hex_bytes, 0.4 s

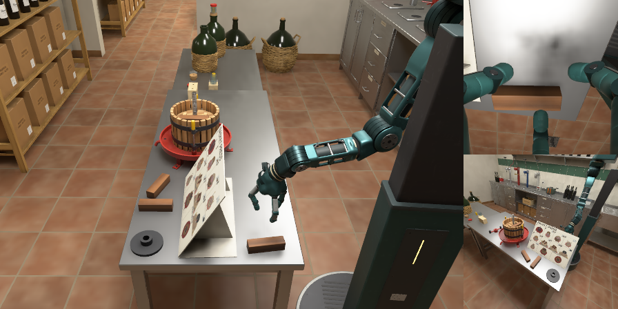R 146 879 952, 0 100 1, 94 0 -34, 66, tips 0 -41 152, 36 21 153, -36 21 153. Base. Camera 982, 1 57 82, 100 -2 0

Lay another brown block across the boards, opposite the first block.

8008008008008008008DD80080080080080080080080080049A80180C
